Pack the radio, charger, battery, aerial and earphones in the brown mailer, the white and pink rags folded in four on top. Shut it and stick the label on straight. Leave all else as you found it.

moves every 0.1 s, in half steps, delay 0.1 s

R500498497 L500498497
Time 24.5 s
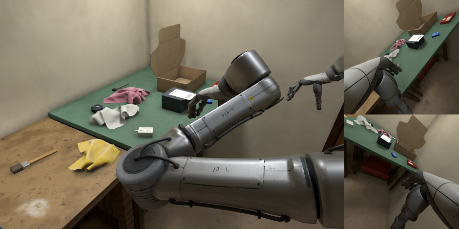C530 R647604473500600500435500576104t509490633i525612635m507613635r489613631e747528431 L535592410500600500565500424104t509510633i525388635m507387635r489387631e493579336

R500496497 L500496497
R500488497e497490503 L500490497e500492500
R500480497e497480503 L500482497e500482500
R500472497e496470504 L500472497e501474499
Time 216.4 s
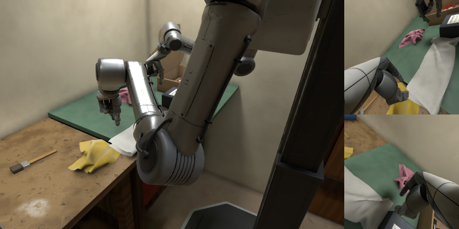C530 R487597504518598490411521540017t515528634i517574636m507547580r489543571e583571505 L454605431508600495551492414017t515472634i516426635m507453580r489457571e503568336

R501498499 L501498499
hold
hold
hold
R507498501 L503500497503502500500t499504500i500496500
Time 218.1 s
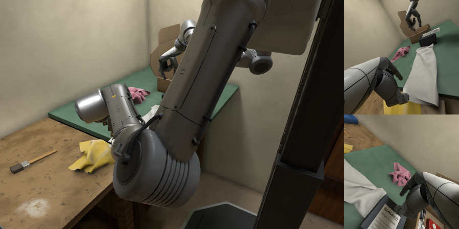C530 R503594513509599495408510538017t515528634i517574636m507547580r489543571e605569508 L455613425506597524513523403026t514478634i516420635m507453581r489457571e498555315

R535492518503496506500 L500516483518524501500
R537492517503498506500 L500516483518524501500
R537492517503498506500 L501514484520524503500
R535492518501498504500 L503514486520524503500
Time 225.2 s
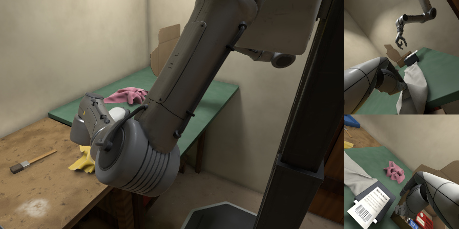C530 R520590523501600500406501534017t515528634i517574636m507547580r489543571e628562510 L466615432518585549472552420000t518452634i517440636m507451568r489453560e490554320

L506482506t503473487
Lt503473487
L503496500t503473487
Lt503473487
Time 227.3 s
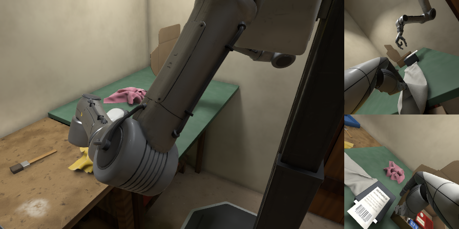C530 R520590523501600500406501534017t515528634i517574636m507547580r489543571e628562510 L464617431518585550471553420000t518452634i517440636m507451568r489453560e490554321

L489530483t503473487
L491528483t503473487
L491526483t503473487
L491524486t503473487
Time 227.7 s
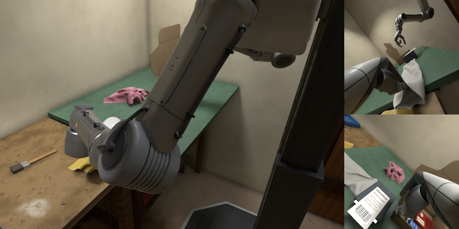C530 R520590523501600500406501534017t515528634i517574636m507547580r489543571e628562510 L461625426518585550471553420000t518452634i517440636m507451568r489453560e491557323

L493520487501500501500t503473487
L496516490t503473487
L499512493t503473487
L499504496t503473487
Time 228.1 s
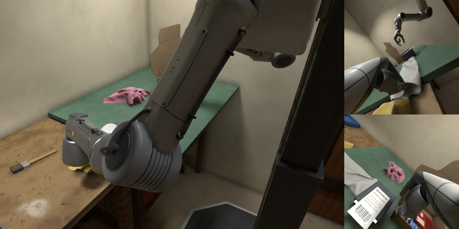C530 R520590523501600500406501534017t515528634i517574636m507547580r489543571e628562510 L460629424518585550471553421000t518452634i517440636m507451568r489453560e492558325

Lt503473487
Lt503473487
Lt503473487
Lt503473487
Lt501482491i504521490m500500502r500501501
Lt498505498i501500497m500502507r500502505
Lt496525500i499482499m500501507r500503510
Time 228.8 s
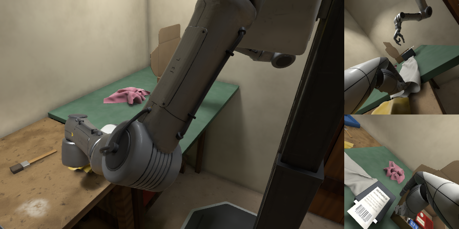C530 R520590523501600500406501534017t515528634i517574636m507547580r489543571e628562510 L459629424518585550471553421000t518452634i517440636m507451568r489453560e492558325

Lt495529500i498479499m500501509
Lt496526501i498478501r500501506
Lt498511500i499491501m500501504
Lt500502500m500500502
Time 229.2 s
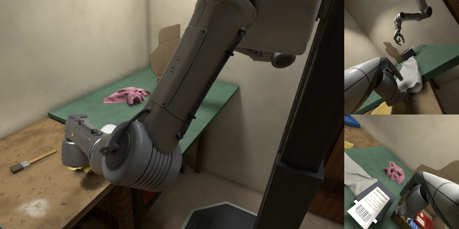C530 R520590523501600500406501534017t515528634i517574636m507547580r489543571e628562510 L459629424518585550471553421029t513481634i516418635m507453578r489457571e492558325

Li500501500
hold
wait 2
L500494500496500501500
L500488500490500501500
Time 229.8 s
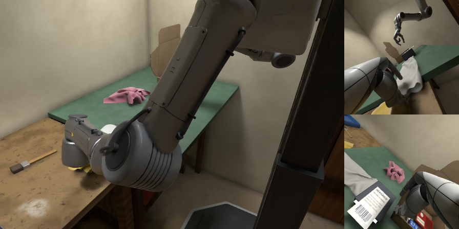C530 R520590523501600500406501534017t515528634i517574636m507547580r489543571e628562510 L459629424518585550471553420029t513481634i516418635m507453580r489457571e491558325

L499480499484500504500
L499474499480498509500e470466473
L499472501476498510500
L500474503473500510500
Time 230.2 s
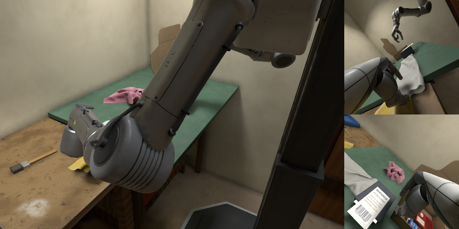C530 R520590523501600500406501534017t515528634i517574636m507547580r489543571e628562510 L458625424514591538469540414029t513481634i516418635m507453580r489457571e486551320

L501480507472500509500
L503486508472500509500
L504490510476500510500
L504492510479500510500
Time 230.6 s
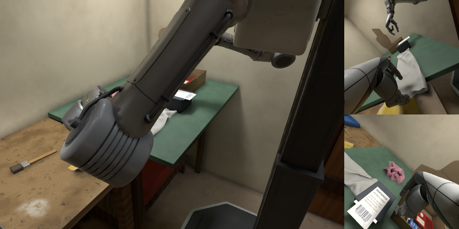C530 R520590523501600500406501534017t515528634i517574636m507547580r489543571e628562510 L458622424508598520467522408029t513481634i516418635m507453580r489457571e480546320

L504494507483500506500
L501494504490500504500
L501498501494500503500
hold
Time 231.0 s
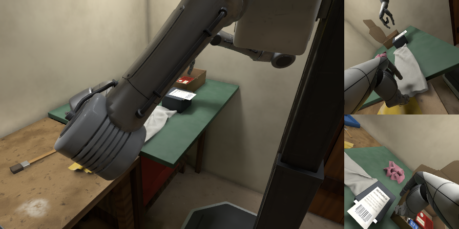C530 R520590523501600500406501534017t515528634i517574636m507547580r489543571e628562510 L458621426503600508467508406029t513481634i516418635m507453580r489457571e478546322

hold
L503502500
L503504500499502501500
L503508500496504501500
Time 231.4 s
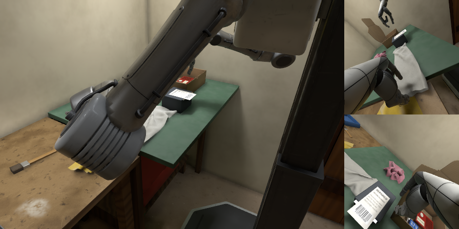C530 R520590523501600500406501534017t515528634i517574636m507547580r489543571e628562510 L458622426503600506466507406029t513481634i516418635m507453580r489457571e478547323

L501512501496506501500
L501514501496506501500
L501514501496506501500
L501514501497506503500
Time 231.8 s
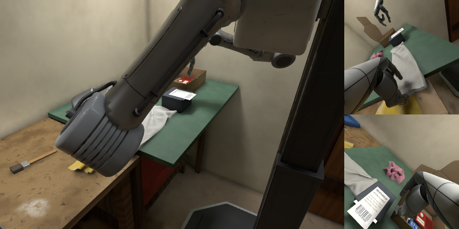C530 R520590523501600500406501534017t515528634i517574636m507547580r489543571e628562510 L458624426502600503462503407029t513481634i516418635m507453580r489457571e476547326

L501514501497506503500
L501510501496504501500
L501506501
L501502501499502501500
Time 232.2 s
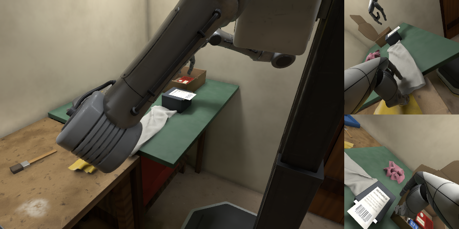C530 R520590523501600500406501534017t515528634i517574636m507547580r489543571e628562510 L458627426501600501459501409029t513481634i516418635m507453580r489457571e476548328

L501498499
hold
hold
hold
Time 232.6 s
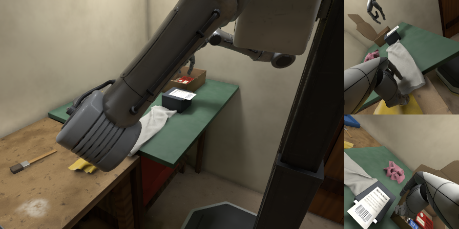C530 R520590523501600500406501534017t515528634i517574636m507547580r489543571e628562510 L458628426500600500458500409029t513481634i516418635m507453580r489457571e475548328

L503500500
L503502500
L501502499
L501502499
L501502499
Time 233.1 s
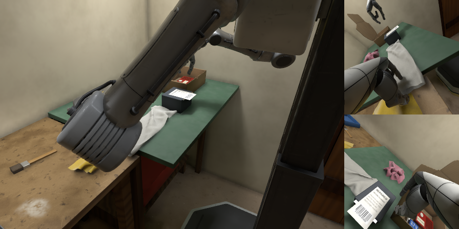C530 R520590523501600500406501534017t515528634i517574636m507547580r489543571e628562510 L458628426500600500458500409029t513481634i516418635m507453580r489457571e476548329

L501502499
hold
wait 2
L503500503
L504502507
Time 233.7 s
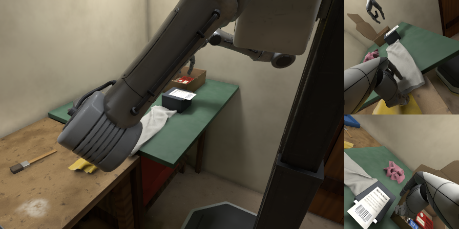C530 R520590523501600500406501534017t515528634i517574636m507547580r489543571e628562510 L458629426500600500458500409029t513481634i516418635m507453580r489457571e476548329

L506502508
L507502510i500499501
L510502513i500498501
L511502514
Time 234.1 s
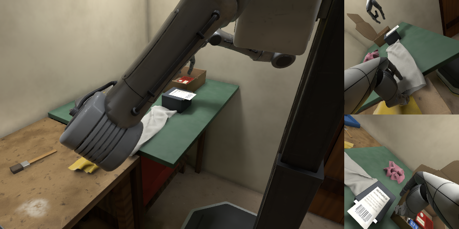C530 R520590523501600500406501534017t515528634i517574636m507547580r489543571e628562510 L459629429500600500459500409028t513481634i516421635m507453580r489457571e476549331

L513502515i500496500
L513502518
L511502517i500496500
L513502515i500496501
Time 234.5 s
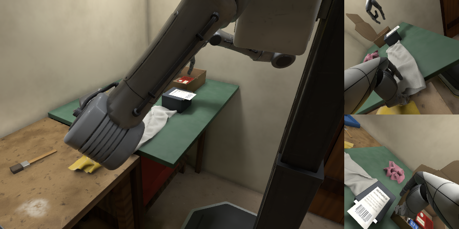C530 R520590523501600500406501534017t515528634i517574636m507547580r489543571e628562510 L461629432500600500458500409029t513481634i516419635m507453580r489457571e476551333

L513500515
L511502517i500496501
L511502517
L511502514
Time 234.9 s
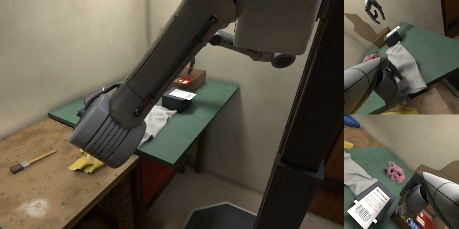C530 R520590523501600500406501534017t515528634i517574636m507547580r489543571e628562510 L463629436500600500458500409029t513481634i516418636m507453580r489457571e477553336

L511502517
L511500517
L510500515i500498500
L509502511
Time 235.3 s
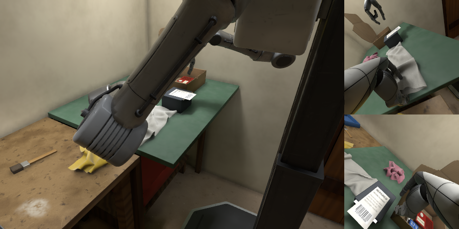C530 R520590523501600500406501534017t515528634i517574636m507547580r489543571e628562510 L465629440500600500458500409030t513481634i516416636m507453580r489457571e477554338

L509502508i500499499
L506500506
L503500503
hold
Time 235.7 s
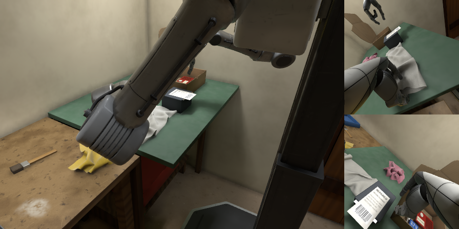C530 R520590523501600500406501534017t515528634i517574636m507547580r489543571e628562510 L467629442500600500458500409030t513481634i516417635m507453580r489457571e477555340

hold
Li500500501
Lt500499500i500499500
Lt501496500i500503500
Li500505500
Lt501496500i500504500
Lt501497500i500504500
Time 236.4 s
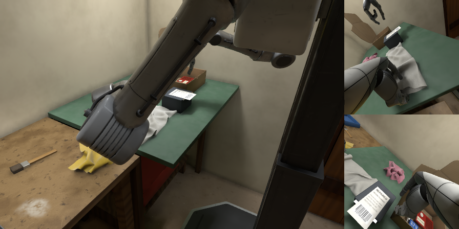C530 R520590523501600500406501534017t515528634i517574636m507547580r489543571e628562510 L467629442500600500458500409025t514478634i516419635m507453580r489457571e477555340

Lt501497500i500505500
Lt501497500i500504500
Lt501497500i500504500
Lt501497500i500505500
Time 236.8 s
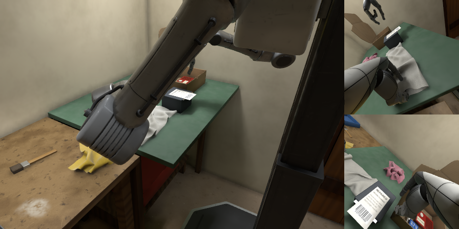C530 R520590523501600500406501534017t515528634i517574636m507547580r489543571e628562510 L467629442500600500458500409020t515474634i516423635m507453580r489457571e477555340

Lt501497500
L501502499t501497500i500505500
Lt500497500i500505500
Lt500497500i500505500
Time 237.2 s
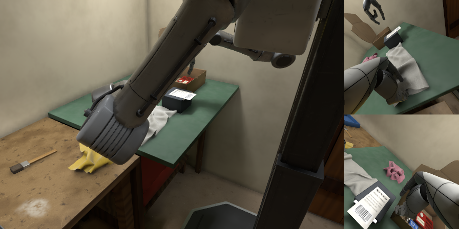C530 R520590523501600500406501534017t515528634i517574636m507547580r489543571e628562510 L467629442500600500458500409015t515471634i516427636m507453580r489457571e477555340

L500500497t500497500i500506500
Lt501497500i501506500
Lt501497500i501506500
L501502499t501497501i501506500
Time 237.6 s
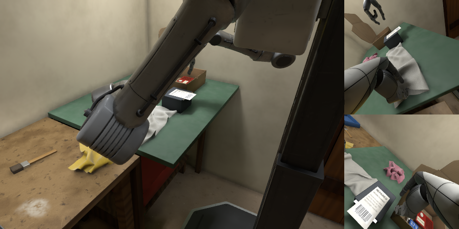C530 R520590523501600500406501534017t515528634i517574636m507547580r489543571e628562510 L467629442500600500458500409009t516468634i517433636m507453580r489457571e477555340

Lt501497501i501506500
Lt501496500i501507499
Lt501494500i501507500
Lt501494500i500506500
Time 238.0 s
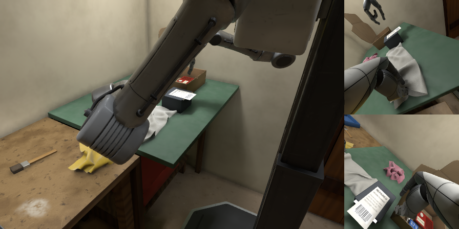C530 R520590523501600500406501534017t515528634i517574636m507547580r489543571e628562510 L467629442500600500458500409002t516464635i518439636m507453580r489457571e477555340

L503500497t501494500i501506499
Lt501494500i501507498
L501502499t501493499
Lt502492499
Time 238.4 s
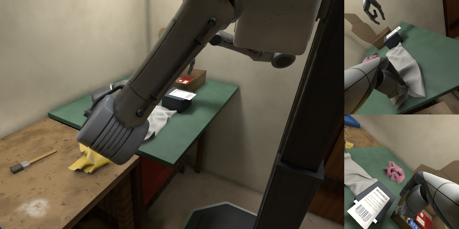C530 R520590523501600500406501534017t515528634i517574636m507547580r489543571e628562510 L467629442500600500458500409000t517461635i518443636m507453580r489457571e477555340

Lt502487496i502510497
Lt503477491i504521491m500500497r500500497
Lt504467485i506531484
L501500499t504467485m500500496r500500497
Lt504467486i506530485m500500497r500500497
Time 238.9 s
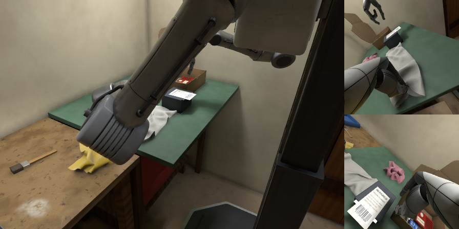C530 R520590523501600500406501534017t515528634i517574636m507547580r489543571e628562510 L467629442500600500458500409000t517459635i518445635m507453577r489457568e477554340

Lt504467486m500500497r500500497
Lt504470486i505525487m500500497r500500497
Lt504470486m500500497r500500497
Lt504469486i505527486m500500497r500499497
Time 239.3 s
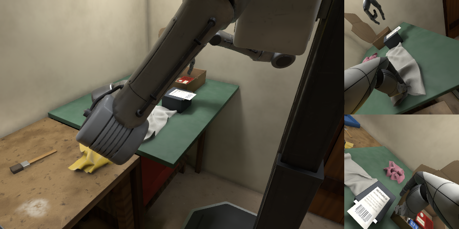C530 R520590523501600500406501534017t515528634i517574636m507547580r489543571e628562510 L467629442500600500458500409000t517457635i519448635m507453573r490457565e477555340

Lt504468486m500500497r500499497
L501498499t504468486m500500497
L501494499t504467485i505527485m500499497r500499498
L501490499t504467485i505527485
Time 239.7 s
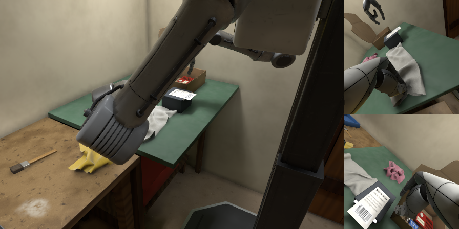C530 R520590523501600500406501534017t515528634i517574636m507547580r489543571e628562510 L467628442500600500458500409000t517458635i519448635m507453570r489456562e477555339

L503480500t504467485r499499499
L503470503t504467485r499498499
L506464506t504467485
L507460507t504467485
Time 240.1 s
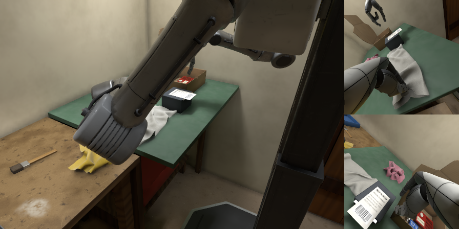C530 R520590523501600500406501534017t515528634i517574636m507547580r489543571e628562510 L467624442500600500458500409000t517458635i519448635m507452568r489454560e476553338

L507460510504500499500t504467485
L509460514510500496500t501495499i499498501m500500501r500501502
L510462515511500494500m500501505r501502505
L513462515511500494500t502488497i501505498m500501507r501503507
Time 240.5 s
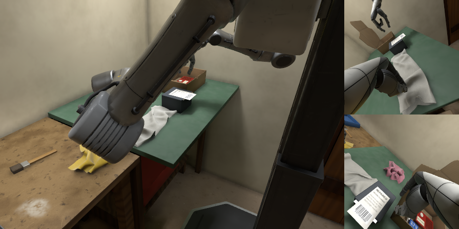C530 R520590523501600500406501534017t515528634i517574636m507547580r489543571e628562510 L468616445501600503458504409000t517458635i519447635m507452568r489453560e475552338

L511462517510500496500t503476491i504520492m500501504r500501503
L511464517510500496500t503477491m499500500
L511466517510500496500t502483493i503516494m500500498r500499498
L511472514507500496500t501498499i500499500m500500501r500500501
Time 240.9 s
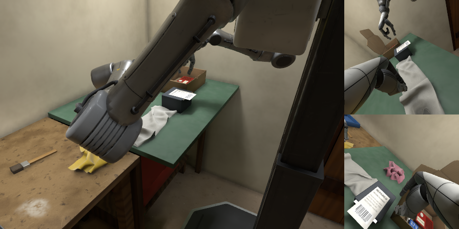C530 R520590523501600500406501534017t515528634i517574636m507547580r489543571e628562510 L471608449505599511459512410000t517456635i518446635m507453574r489455565e475551337

L510478510506500497500m500500504r500501503
L506482506504500499500m500500505r500501505
L503490503m500500505r500501504
L501496501501500499500r500501503
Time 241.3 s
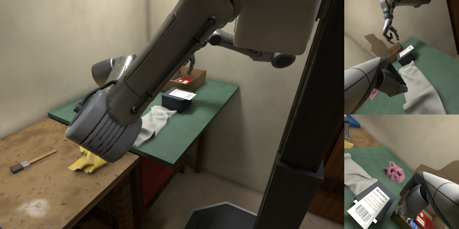C530 R520590523501600500406501534017t515528634i517574636m507547580r489543571e628562510 L472603452507599516459517410000t517458635i518446635m507453577r489456568e474551337

Lm500500502
L501498499r500500501
Lm500500501
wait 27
L500504497
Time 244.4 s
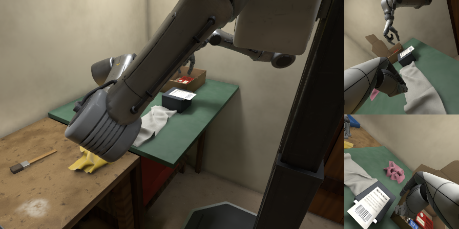C530 R520590523501600500406501534017t515528634i517574636m507547580r489543571e628562510 L473603452507598516459518410000t517458635i518446635m507453580r489457571e474551337

L497508494499500501500t500499499i499495501
L496514490496500501500t499508500i498486502
L494520489494500503500t498514499i498481501
L493524487494500503500i498481500
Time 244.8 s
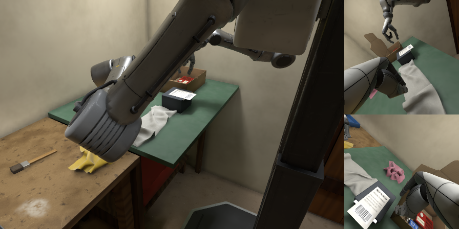C530 R520590523501600500406501534017t515528634i517574636m507547580r489543571e628562510 L471606450506599513459515410003t516464635i517437637m507453580r489457571e474551337

L491526486494500503500t499509499i499487498
L491528486493500504500i500494499
L491528486493500504500
L491528486493500504500
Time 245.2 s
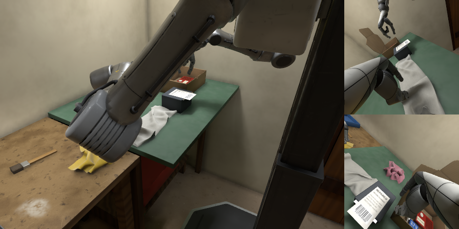C530 R520590523501600500406501534017t515528634i517574636m507547580r489543571e628562510 L469612447504600508459509409018t515473634i517425636m507453580r489457571e475552338

L491528486493500504500
L491528489493500504500
L493530490494500503500
L496532490496500501500
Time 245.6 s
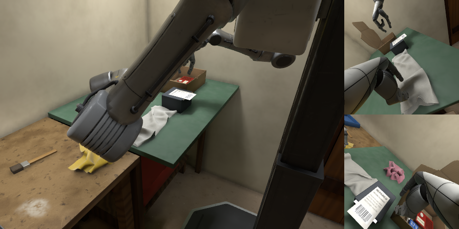C530 R520590523501600500406501534017t515528634i517574636m507547580r489543571e628562510 L467619445501600503458504409018t515473634i517425636m507453580r489457571e475552339

L497532492
L499528496
L500524497
L501518499
